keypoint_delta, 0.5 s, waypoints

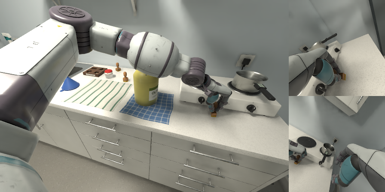R 515 117 224, 7 99 16, 40 -17 90, 39, tips 21 28 153, 30 88 155, 6 88 154. L 347 375 418, 19 98 3, -96 20 -20, 5, tips 22 -44 153, 30 -66 154, 6 -73 155. Base. Head 34 36. Camera 1332, 0 59 81, 100 0 0

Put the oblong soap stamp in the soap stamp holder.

R500500500497500496501499504t500499500i500500500m500500500 L477443493504499500495501498t500493498i500504499m501505497
